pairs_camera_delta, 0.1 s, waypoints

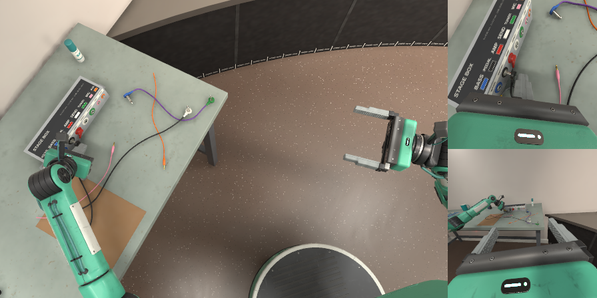R 301 -36 756, -95 -26 17, 29 -92 25, 110. L -421 -2 975, -3 -39 92, 93 33 17, 0. Camera 959, -1 -31 -95

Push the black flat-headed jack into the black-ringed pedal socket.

R: position x=+0 y=+0 z=+0 rotation rx=+0.1 ry=-0.1 rz=+0.0 | L: position x=+0 y=+0 z=+0 rotation rx=-0.4 ry=+0.9 rz=+0.5
